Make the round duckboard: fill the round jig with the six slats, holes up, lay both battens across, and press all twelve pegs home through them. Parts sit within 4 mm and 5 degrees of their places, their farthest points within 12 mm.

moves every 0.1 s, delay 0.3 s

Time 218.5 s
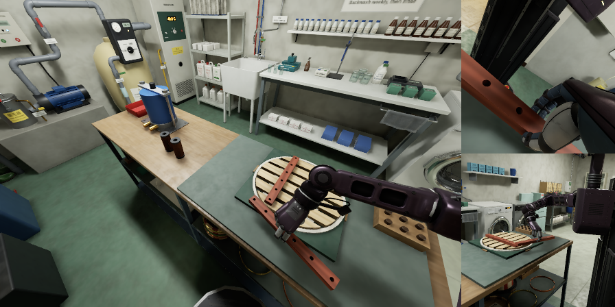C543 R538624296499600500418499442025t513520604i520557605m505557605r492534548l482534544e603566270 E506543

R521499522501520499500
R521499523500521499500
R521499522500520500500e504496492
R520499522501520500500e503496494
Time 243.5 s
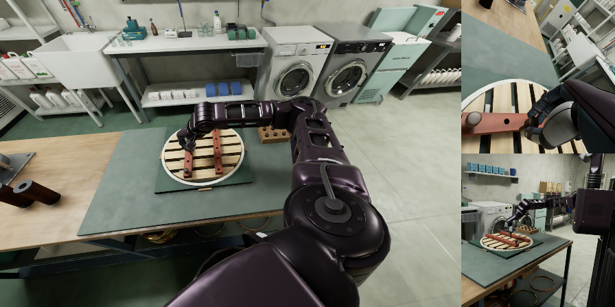C552 R455614343500600500413500549010t512527604i521550606m506550605r492536548l482535543e543570334 E462552

hold
hold
R499503499t503518494i497489496m499493497r500501499
R500507500t504520492i497487495m499492496
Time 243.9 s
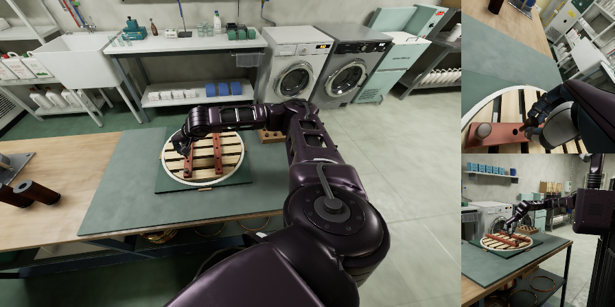C552 R452615340500600500411500546010t512527604i521550606m506550605r492536548l482535543e541571334 E462552

R500509500t504521492
R500508499m500492497
R499508499
R499509499
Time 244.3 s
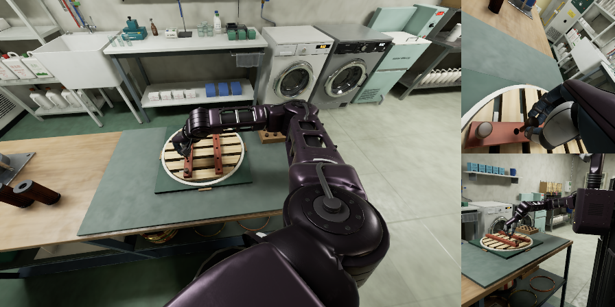C552 R452617341500600500411500546010t513527604i520550606m505549605r492536547l482535543e541572334 E462552

R500509499
R500509499
R500507499
R500506499
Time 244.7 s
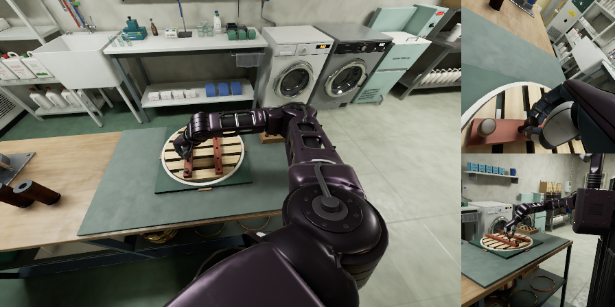C552 R452621341500600500411500546010t513527604i520550606m505549605r492536547l482535543e541574334 E462552

hold
hold
hold
Rt501516494i498490496m499494497
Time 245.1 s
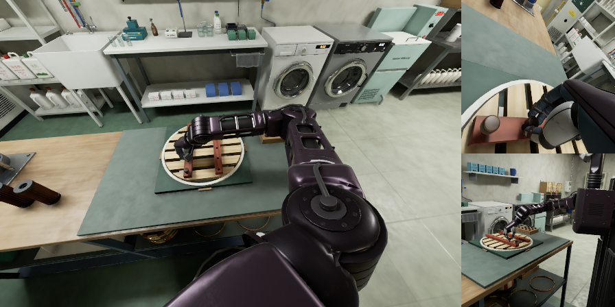C552 R452623341499600500411499546010t513527604i520550606m505549605r492536547l482535543e541575333 E462552

R500500499t500505499i499497499m500498499
Rt500499500i500501500m500501500
R500499499t500497500i500503500m501503500
R499494499t500495500i500505500m500505500
R500489499t500493500i500509499m500509500r500498502l500500502
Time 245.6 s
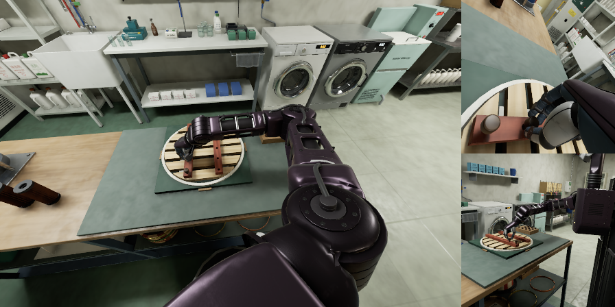C552 R452624341499600500411499546011t513526604i520551606m505550605r492536547l482535543e541575333 E462552

R502486501t500496500i500506499m500507500r500499503l500499502
R507488505500502499500t500499500i500503500m500503500r500498506l501498505
R517493515500505499500i500499500r500499504l500499503
R529497524500508500500l500500502
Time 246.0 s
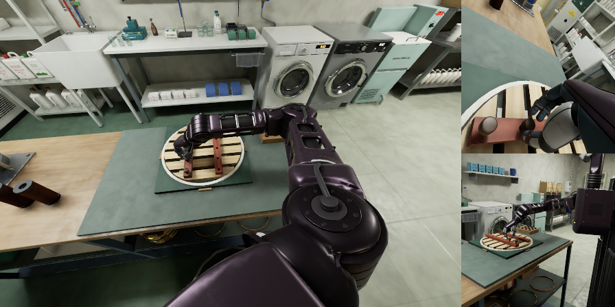C552 R453621341500600500411500546024t513520604i520558606m505557605r492535548l481535544e541574333 E462552

R538499532500510500500r500500502l500500501
R541500535500511500500l501500501
R541500535500512500500r500500502l500500501e529487490
R542500535500512500500r500500502l500500501
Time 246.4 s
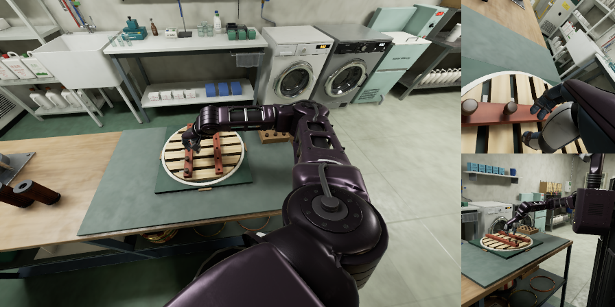C552 R461618348500600500415500553025t513520604i520558605m505558605r492534553l482533547e547571332 E462552

R542499536500512500500l500500501
R542500536500512500500l500500501
R542500536501512500500
R542500536501511499500l501500501
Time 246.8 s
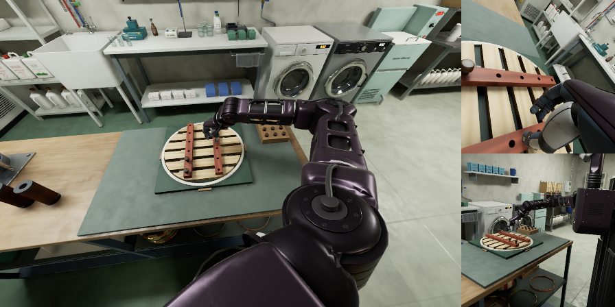C552 R478619363500600499425500566025t513520604i520558605m505558605r492534555l482533549e559567328 E462552

R541499535500511499500
R542499536500512500500
R542500536501512500500
R541500536501512500500
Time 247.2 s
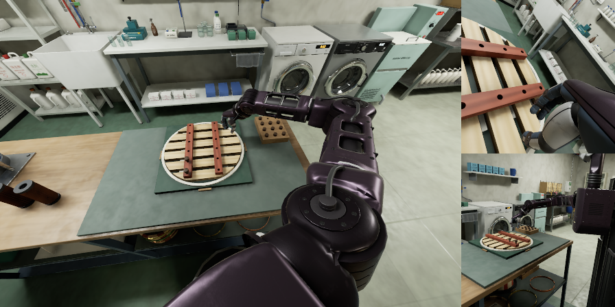C552 R496619379500600500437500578025t513520604i520558605m505558605r492534556l482533550e566565325 E462552

R541499536500512499500
R542500536500512499500
R541502535501511500500
R539505533501511500500
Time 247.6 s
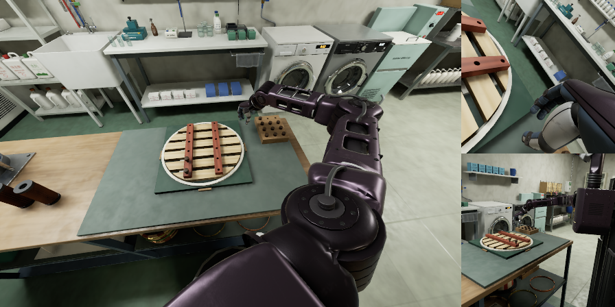C552 R513619394499600500451500587025t513520604i520558605m505558605r492534556l482533550e568564323 E462552

R532515527501509499500e484507509
R522525519500507499500
R511526510
R503522502
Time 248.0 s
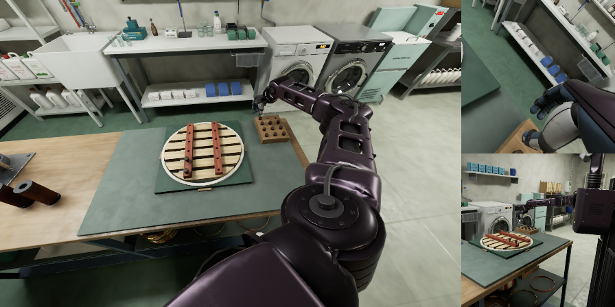C552 R530621408499600499465500594025t513520604i520558605m505558605r492534556l482533550e564565325 E462552

R499512499
R499504499
hold
hold
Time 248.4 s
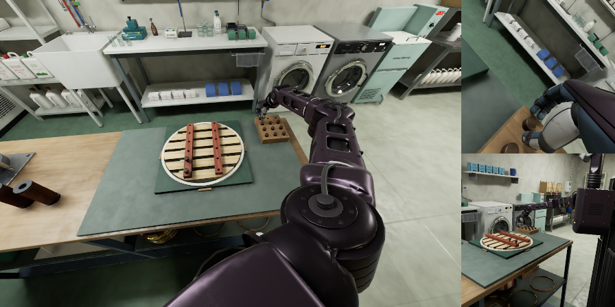C552 R534630412500600499470501595025t513520604i520558605m505558605r492534556l482533550e559569328 E462552

R499500498t500505500i500495500m500495500
hold
Rt500505500i500495500m500495500
Rt500504500i500495500m500495500
Rt500504500i500495500m500495500
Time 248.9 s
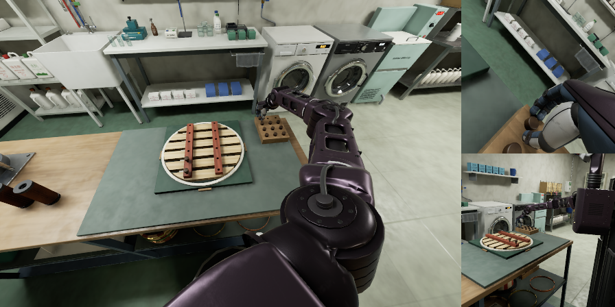C552 R534631412500600499470501595020t513523604i520556605m505556605r492534556l482533550e558570328 E462552

Rt500499500i500499500m500494500
Rt500505499i499498499m500498499
R499498499t501511496i499495498m500497497r500500498l500500499
R499491499t501513496i499495498l500500498
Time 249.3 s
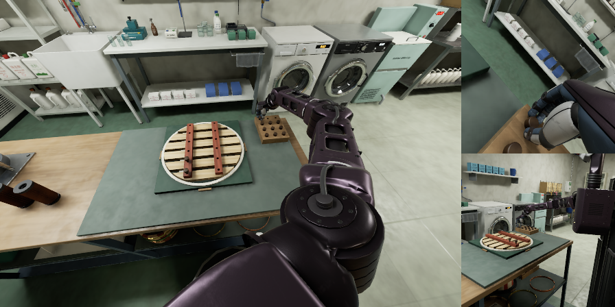C552 R534631412500600499470500595013t513525605i521551606m505551606r492534556l482533550e558570328 E462552

R499480498r500500497
R500469498t501510497i499494498m499495498l500500498
R498463497r500500498l501500498
R488467491500497500500t501511497r500500498
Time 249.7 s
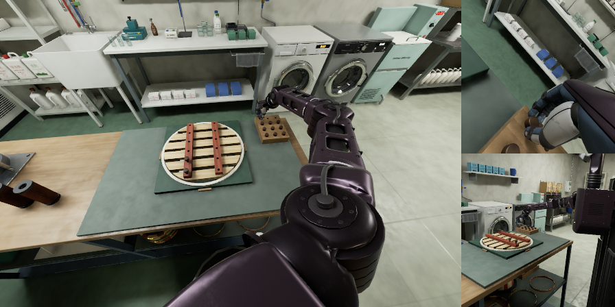C552 R534629412500600499470501595011t513527604i520551605m506551605r492534554l482533548e558570328 E462552

R477475483500494500500i498493498r500500498l500500498
R465487475500490500500r500500498l500500498
R456494469500488500500t502513496i498492498m500495498r500500498
R452499466500487500500t502514495i498491497m500494498r500500498l500501498
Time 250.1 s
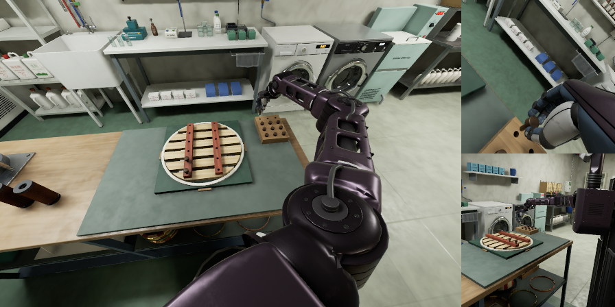C552 R531616410500600500467500594011t513527604i521551605m505550605r492534552l483533546e562564327 E462552

R451500466500487500500r500501498
R451500466500487500500e497499502
R452499466500487501500l500501499e494499504
R451499466499487501500
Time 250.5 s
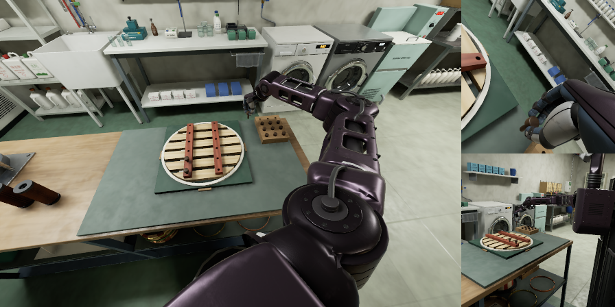C552 R513614398500600500452500588010t512528604i520551606m505550605r492534549l482534544e566563325 E462552

R452500466499487500500r499501499
R452500466500487500500
R452499466500487500500
R451499466500487500500
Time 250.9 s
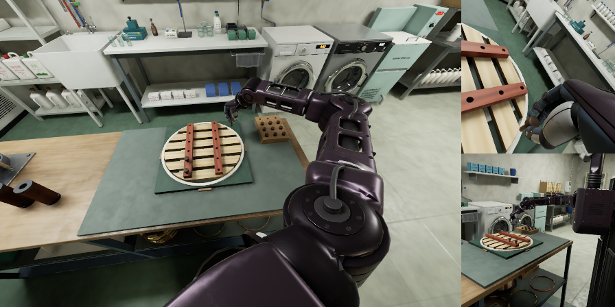C552 R494614384500600500437500577010t512528604i520551606m505550605r492535548l482535543e563563326 E462552

R451499466500487500500
R451499466499487501500e474504510
R452499466499487501500e470504510
R456500469500488500500e469503509
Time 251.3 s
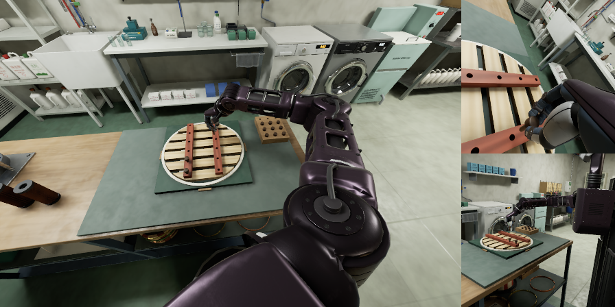C552 R474614371501600500424500565010t512528604i520551606m505550605r491535547l482535543e556566330 E462552

R461502472500489500500e471504507
R475504481500493500500e482506503
R487505490e491506501
R496503496500499501500
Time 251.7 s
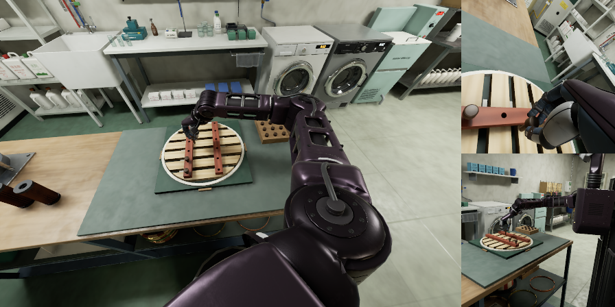C552 R456614358500600500413500550010t512528604i520551606m505550605r491535547l482535543e543568334 E462552

R499501498
hold
hold
R501504499t502518494i498489496m500492497r500501499
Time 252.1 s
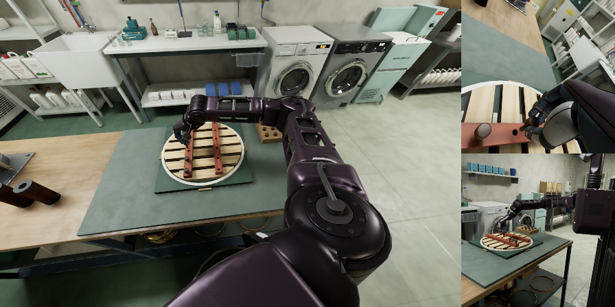C552 R450615354500600500411500546010t512528604i520551606m505550605r491535547l482535543e538570335 E462552

R501507499501500501500t502519493i498488496
R501508499501500502500m500492496
R500508499
R500508499
R500509499
